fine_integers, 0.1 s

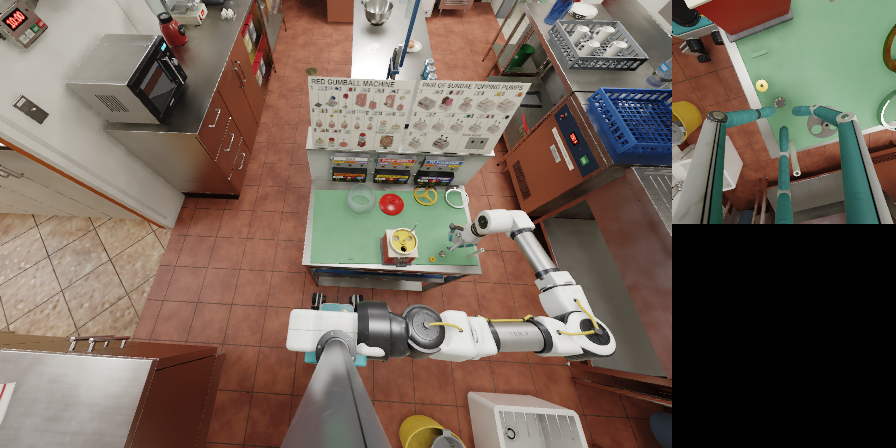R 390 -521 1039, 5 -1 -100, 70 -71 4, 30, tips 0 -22 200, 18 11 199, -19 11 200. Base. Camera 31 -10 2024, 40 3 -92, 6 -100 -1
39024,-52139,103866,28829,11798,756,3027,0,-2204,19961,1836,1055,19932,-1852,1069,19950,0,0,0

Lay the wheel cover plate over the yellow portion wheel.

43984,-57619,100621,29175,6305,14,3171,0,-2252,19982,1935,1108,19963,-1926,1114,19975,16,5,-1
